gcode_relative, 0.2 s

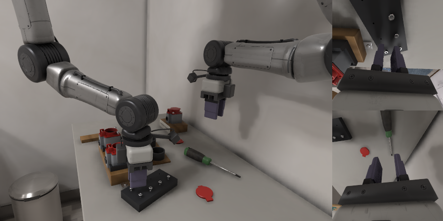R 261 -222 184, 0 0 -100, 94 -34 0, 30. L 42 -73 55, 0 0 -100, -80 -60 0, 19. Base. Camera -353 -271 372, 91 30 -30, 33 -94 4

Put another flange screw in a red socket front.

T2 G91 G1 X0.7 Y-0.1 Z-7.7
